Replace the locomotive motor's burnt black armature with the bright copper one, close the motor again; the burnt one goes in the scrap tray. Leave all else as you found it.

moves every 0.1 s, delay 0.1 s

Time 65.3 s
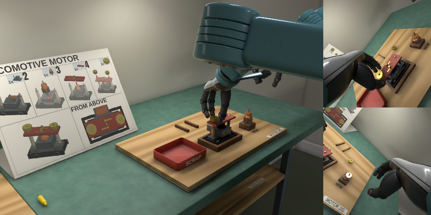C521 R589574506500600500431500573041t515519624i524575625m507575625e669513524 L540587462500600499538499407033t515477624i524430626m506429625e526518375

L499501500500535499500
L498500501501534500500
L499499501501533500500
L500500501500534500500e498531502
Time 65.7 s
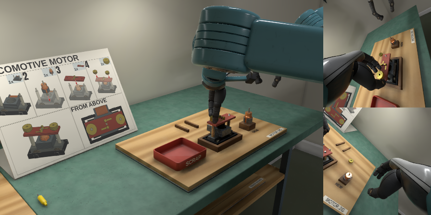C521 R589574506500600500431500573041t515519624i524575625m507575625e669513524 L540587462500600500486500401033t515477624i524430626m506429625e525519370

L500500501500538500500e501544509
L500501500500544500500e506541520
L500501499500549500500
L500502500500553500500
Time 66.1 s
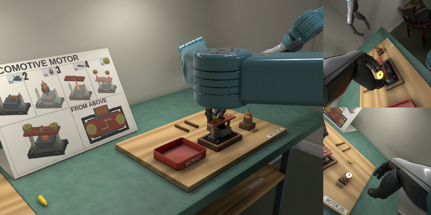C521 R589574506500600500431500573041t515519624i524575625m507575625e669513524 L540587462500600500426500433033t515477624i524430626m506429625e527536378

L500501501500550500500t501496501i500506500m500505500
L501502500500540501500
L501501500500526501500t500495500i500506500m500505500
L500500500499512501500t500494500i500504500m500505500
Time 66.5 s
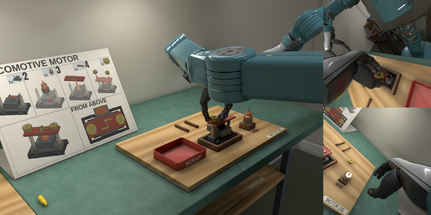C521 R589574506500600500431500573041t515519624i524575625m507575625e669513524 L540588462501600501401501486024t515474625i524435626m506434625e535538396

Lt500497499i500502499m500501499
Lt500491498i499503499m500502499
L500500500500500501500t501485496i499506498m500505498
Lt502481494i499508497m500507497
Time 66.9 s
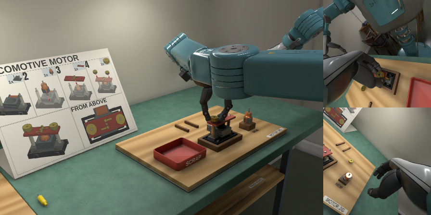C521 R589574506500600500431500573041t515519624i524575625m507575625e669513524 L540588462501600500401501489018t515471624i524438625m506437625e536537397

hold
L501500501500495500500t501481494i498509497m500508497
L501501501500484500500t501482494e489499482
L500501500500470500500
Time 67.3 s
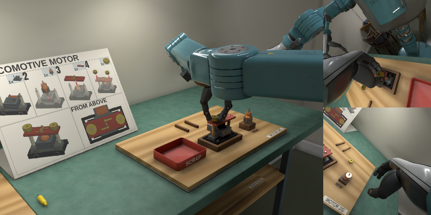C521 R589574506500600500431500573041t515519624i524575625m507575625e669513524 L540588463500600500402500483016t515470624i524438625m506437624e535537396

L499501500500456500500
L500501501500450500500e480497452
L500501500500450500500
L500501500501453500500e489478469
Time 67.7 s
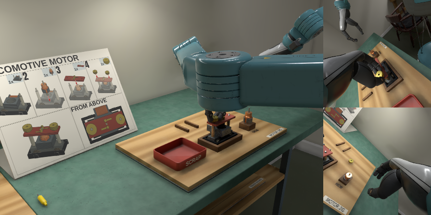C521 R589574506500600500431500573041t515519624i524575625m507575625e669513524 L540588462499600499439499421016t515470624i524438625m506437624e525535375

L500501500501457499500
L500501500500461499500
L500501500500463499500e499492495
L500501500500461499500
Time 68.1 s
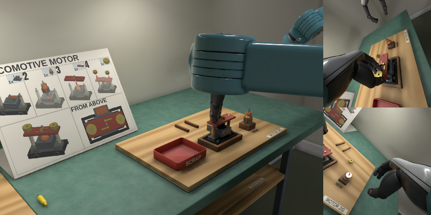C521 R589574506500600500431500573041t515519624i524575625m507575625e669513524 L540588462500600499494499400016t515469624i524438625m506437624e524527369

L499501500500459500500
L499501500500456500500
L499500500500450500500
L499500500500445500500
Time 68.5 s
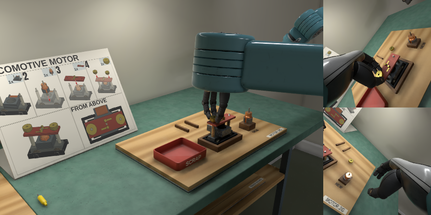C521 R589574506500600500431500573041t515519624i524575625m507575625e669513524 L540588462501600500556500417016t515469624i524438625m506437625e525528375

L499501500500444501500
L499500500500444501500e521505547
L499500500499444500500
L500501499499444500500e527498544
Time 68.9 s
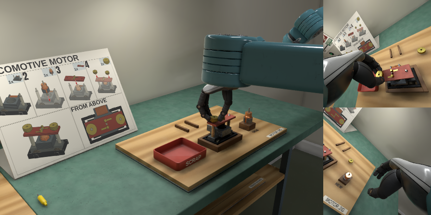C521 R589574506500600500431500573041t515519624i524575625m507575625e669513524 L540588463500600500597500476016t515469624i524438625m506437624e530530389

L500501499499445500500e529484541
L500500499500445501500e530487537
L500500499500445501500
L500500499500449500500e527508526
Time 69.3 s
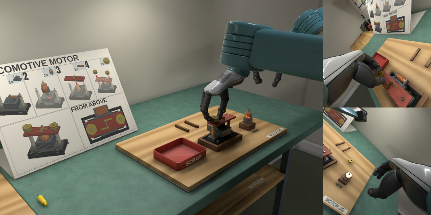C521 R589574506500600500431500573041t515519624i524575625m507575625e669513524 L540588463500600500583500556016t515469624i524438625m506437624e542527406

L500500500500460500500e523502519
L500500500500473501500t502489497i499505499m500506498
Lt500498500i500501500m500501500e508498507
L500499500500502500500t500501500i500499500m500499500
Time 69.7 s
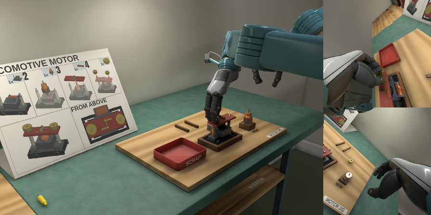C521 R589574506500600500431500573041t515519624i524575625m507575625e669513524 L540588462500600500544501590017t515470624i524438625m507437625e552529415

L500498500500516500500t500501500i500499500m500498500
L500498500501529500500t500502500i500498500m500498500e482497486
L500498500501542500500t500502500i500498500m500498500
L499499500500551499500t500505500i500494500m500495500e475482475
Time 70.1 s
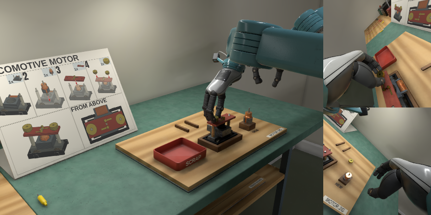C521 R589574506500600500431500573041t515519624i524575625m507575625e669513524 L540587463500600500569500572022t515472624i524435625m506434625e549527412

L499499500500555500500i500494500
L500500500500555500500i500496500
L501500500500555500500m500498500
L500500499500555499500
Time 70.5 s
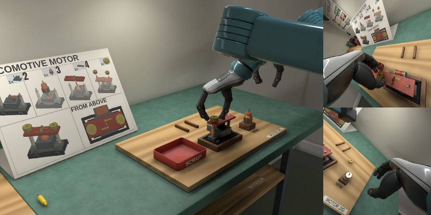C521 R589574506500600500431500573041t515519624i524575625m507575625e669513524 L540587463500600500600500499032t515477624i524429625m506430625e538520400

L500500499500555499500
L500500500500555500500e481497458
L500500500500555500500
L500500500500551499500e489497465
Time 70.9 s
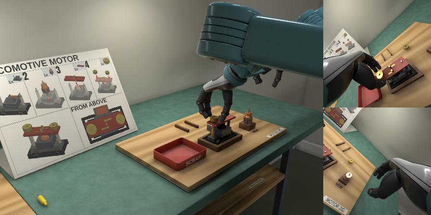C521 R589574506500600500431500573041t515519624i524575625m507575625e669513524 L540587462499600499559500419032t515477624i524429625m506429625e527518378

L499500500500544499500
L499500501500538499500
L499500501500535499500
L498499501500534499500
